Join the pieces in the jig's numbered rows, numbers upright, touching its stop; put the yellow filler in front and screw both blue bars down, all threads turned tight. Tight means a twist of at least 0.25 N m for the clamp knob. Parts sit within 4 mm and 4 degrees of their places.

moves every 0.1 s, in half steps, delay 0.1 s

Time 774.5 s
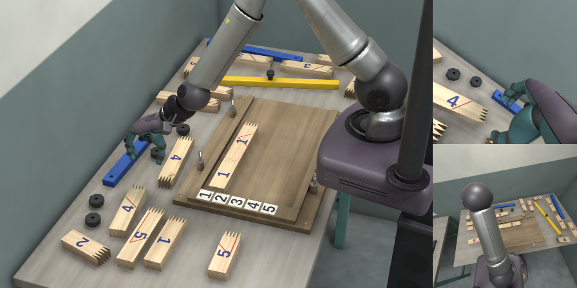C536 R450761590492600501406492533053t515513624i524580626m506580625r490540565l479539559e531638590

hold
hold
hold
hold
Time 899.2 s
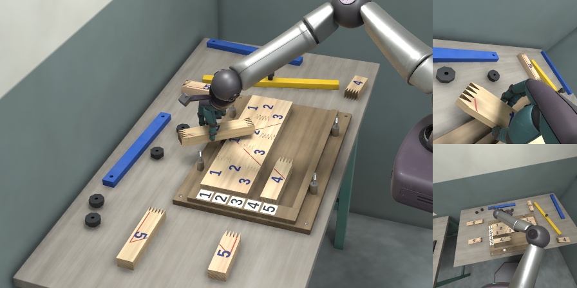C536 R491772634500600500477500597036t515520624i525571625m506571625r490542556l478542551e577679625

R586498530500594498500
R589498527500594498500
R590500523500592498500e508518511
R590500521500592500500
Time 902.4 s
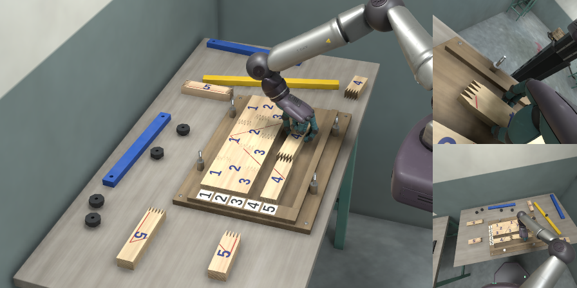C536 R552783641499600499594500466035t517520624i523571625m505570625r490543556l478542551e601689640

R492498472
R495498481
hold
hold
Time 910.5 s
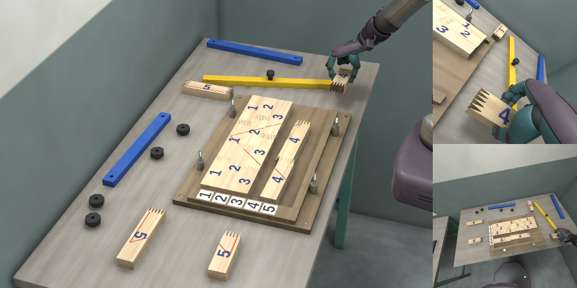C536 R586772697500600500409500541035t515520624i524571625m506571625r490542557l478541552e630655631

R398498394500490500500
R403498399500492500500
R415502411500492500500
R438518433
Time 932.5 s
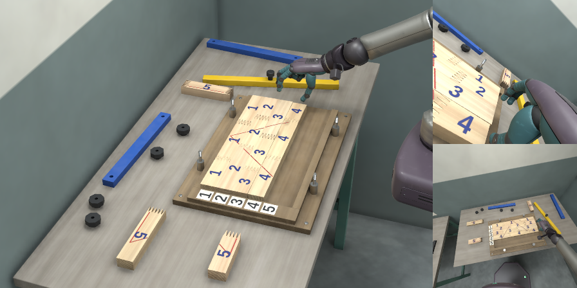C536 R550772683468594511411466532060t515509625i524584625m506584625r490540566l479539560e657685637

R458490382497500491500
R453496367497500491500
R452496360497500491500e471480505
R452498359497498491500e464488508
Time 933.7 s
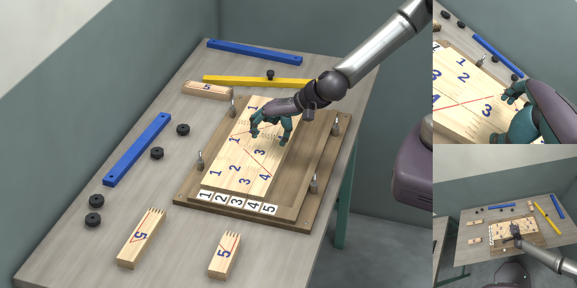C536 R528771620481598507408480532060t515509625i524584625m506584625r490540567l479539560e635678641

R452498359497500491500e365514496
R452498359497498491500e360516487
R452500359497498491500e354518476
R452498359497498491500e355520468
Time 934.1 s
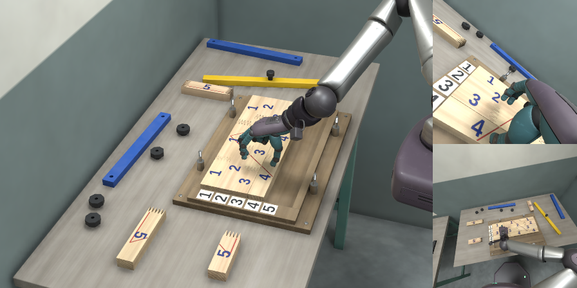C536 R521771597486599505406485532060t515509625i524584625m506584625r490540567l479539560e614680641

R452498359497500491500e351520456
R452498359497500491500e355522446
R452498359497500491500e359522435
R452498359497498491500e366522426
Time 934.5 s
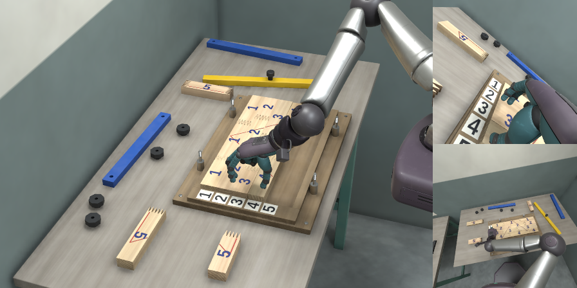C536 R513771574491600503406490532060t515509625i524584625m506584625r490540567l479539560e591683635

R452498359497498491500e372522414
R454498361497498491500e381524408
R454502361497500491500e390528405
R455506367497500493500
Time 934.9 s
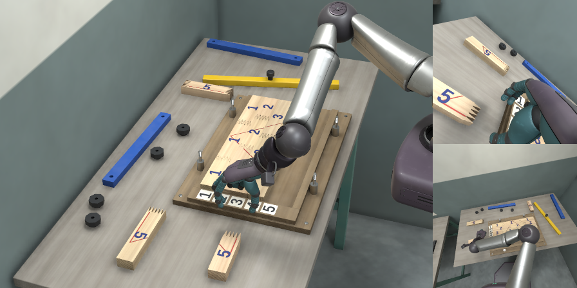C536 R505771551496600502405496531060t515509625i524584625m506584625r490540567l479539560e569687622

R462526386497500493500
R472546412
R484558447
R494554473498498500500e478540474
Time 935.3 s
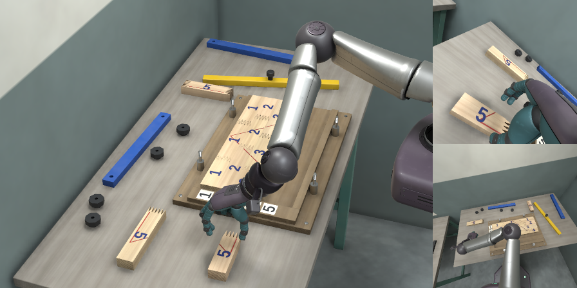C536 R499775533500600501405500532060t515509625i524584625m506584625r490540567l479539560e555691607

R499536492e491530491
R502518498
R502506500500500500500
hold
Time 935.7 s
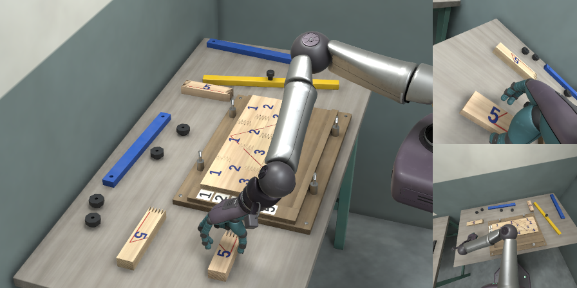C536 R498782531500600500405500531060t515509625i524584625m506584625r490540567l479539560e552697603

hold
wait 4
R504496503
hold
hold
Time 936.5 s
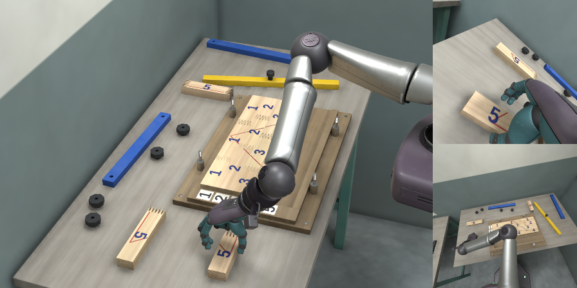C536 R498782531500600500405500531060t515509625i524584625m506584625r490540567l479539560e552697603

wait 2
R502510500t500504500i500495500m500495500
R502520500
R502526500t500504500i500495500m500495500
R502524500t500504500i500495500m500495500
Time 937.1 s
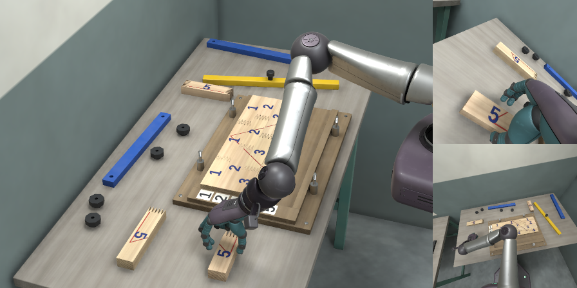C536 R498783531500600500405500531054t515512625i524580625m506581625r490540567l479539560e552697603

R502516500t500504500i500495500m500495500
Rt500504500i500495500m500495500
Rt500504500i500495500m500495500
Rt500505500i500495500m500495500
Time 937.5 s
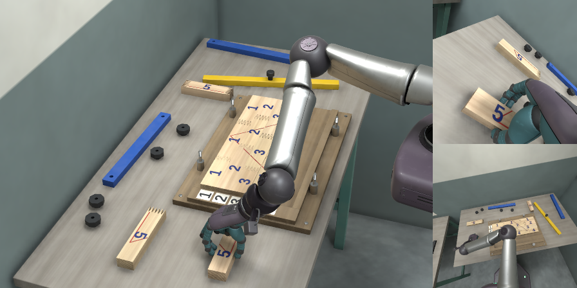C536 R498786531500600500405500531043t515516625i524574626m506575625r490540567l479539560e551699602

Rt500501500i500494500m500495500
Rt500508499i500496499m500497499r500500499l500500499
Rt502524494i499490497m500491497r500500497l500500498
R504496501t504539487i498484495m499485494l501500497
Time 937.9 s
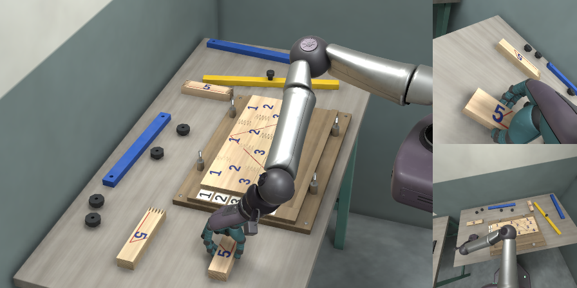C536 R498786531500600500405500531039t515517625i524570626m506571625r490540566l479539560e551699602

R504482501t504541485i498481494m499483493r500500497
R504464501t504541484i497478493m499480492r500500497l501501497e505484507
R507434507t504540485r500500497e512466514
R515412519r500500497l501500498e524452528
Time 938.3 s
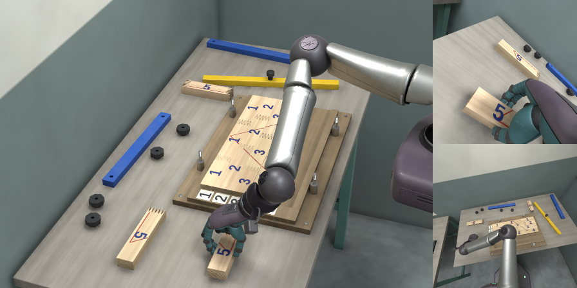C536 R498784531500600500405500531036t515520624i524571625m506571625r490540562l479539556e552698603

R534410542r500500497l500500498
R554426566
R572454591500502500500r500501497l500500498e578456583
R584476605e592468592
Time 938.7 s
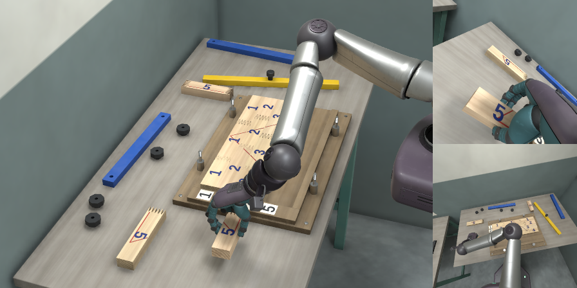C536 R502771536500600500405500531036t515520624i523571625m506571625r490540559l479540554e557689609

R589492612l500501498e604476594
R591496614500502500500e615472590
R593498616r499501499l500501499e628472586
R593498616500502500500e641472580
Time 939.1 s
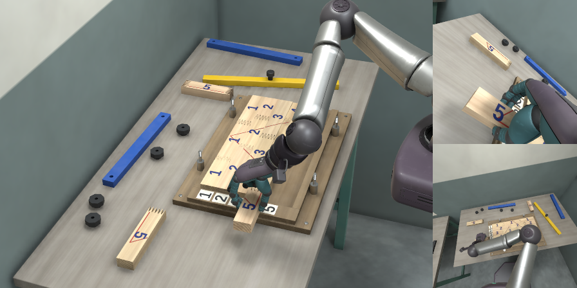C536 R515769554500600500405500532035t515520624i523571625m506571625r490541557l478540551e573684624

R593500616e651472569
R591500612500502500500r500502499l500501500e657470556
R584500605e653470541
R576502591500502498500e639474529
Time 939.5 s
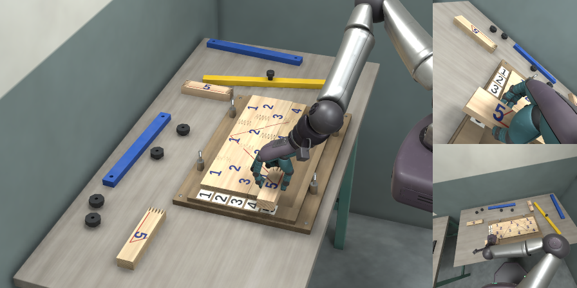C536 R530769573499600500406499533035t515520624i523571625m506571625r490542556l478541551e596680636

R556518568500502498500
R536536542
R517550519
R507548507
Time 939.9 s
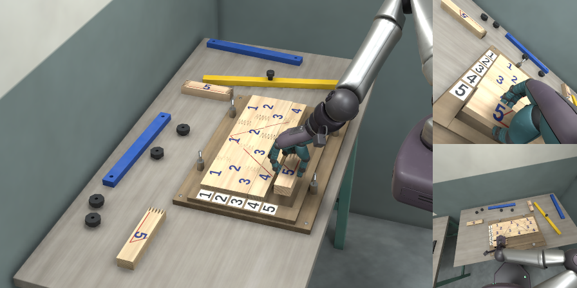C536 R540771586500600500406500534035t515520624i523571625m506571625r490543556l478542551e615678641

R502534500
hold
hold
hold
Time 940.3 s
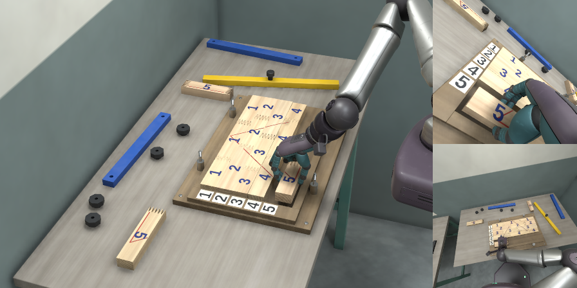C536 R540777587501600500406500534035t515520624i523571625m506571625r490543556l478542551e614683642

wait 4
R500498498
hold
hold
hold
R502506498500500502500t503540485
R503512496e501524504
R501518494498500502500
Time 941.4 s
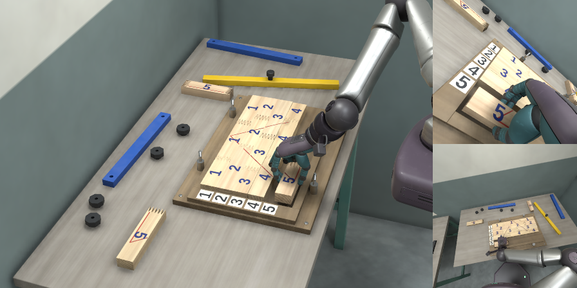C536 R540778586500600500406500534035t515520624i523571625m506571625r490543556l478542551e613684642

R499520492
R498514488
R496510485
R498504488
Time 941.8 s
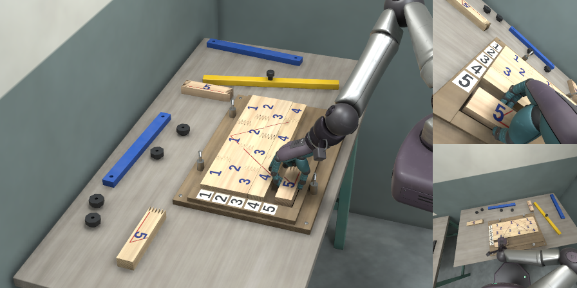C536 R540781585500600499406500534035t515520624i523570625m506571625r490543556l478542551e613688643

hold
hold
hold
R501500494t502522495i499489498m500489497
Rt501500500i500499500m500499500
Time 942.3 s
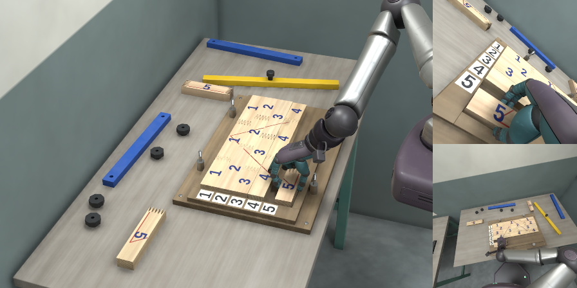C536 R540781584500600499406500534035t513520624i523570625m506571625r490543556l478542551e611689642

R501500492t500498500i500502500m500502500
R505500493t500496500i500504500m500504500
Rt501491500i500510500m500510500r500499502l500499501
R506496499t502492500i500509500r500496503l500500503
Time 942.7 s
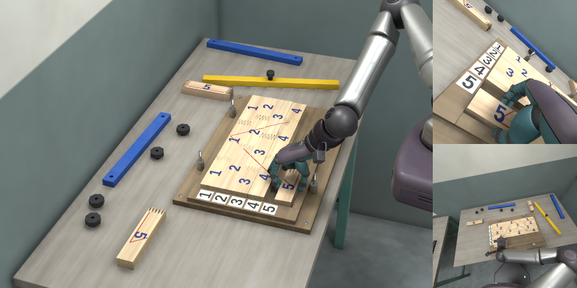C536 R540781584500600499406500534041t513517624i523573626m506574625r490543556l478542551e611689642

R506488499t503494500i501504500r500499505l500499503
R504474501t502499500m500505500r500499504l501498506
R502452498t500502500m501502500r500501505e515460494
R502432498t500503500m500499500l500500503e522440489
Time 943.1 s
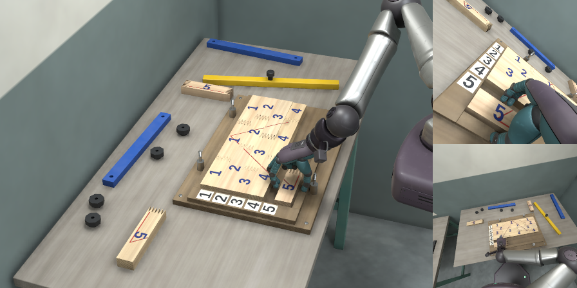C536 R540780583500600499406500534056t515510624i524581626m506582625r490541561l478540555e612687642

R502418498m500498500r500500502l500500502e529426486
R502414498m500498500r500500502l501500501e531418481
R502426498
R500446498r500500501l501500501
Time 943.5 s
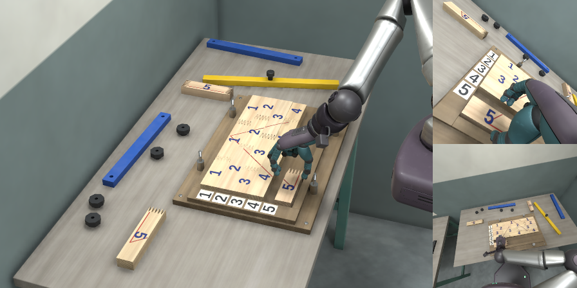C536 R540766583500600499406500534053t515513624i524581626m506581625r490541565l479539559e617674639

R500468498r500499501
hold
hold
hold
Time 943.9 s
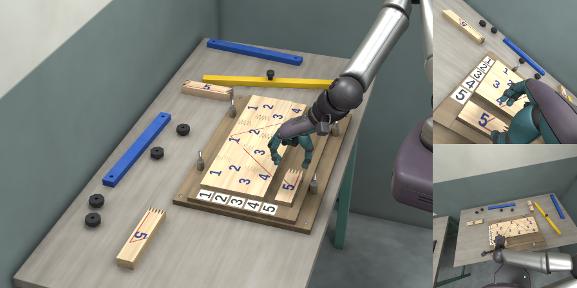C536 R540761583500600499406500534053t515513624i524581626m506581625r490540566l479539560e618670638

hold
B502498500
B507492500
B515483500
B524474500
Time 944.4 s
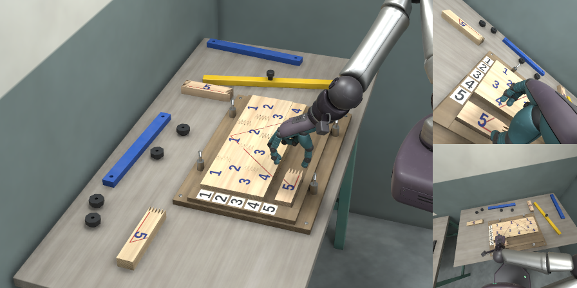C536 R540761584500600499406500534053t515513624i524581626m506581625r490540566l479539560e618670639

B532466500
B538459500
B542454500
B545451500
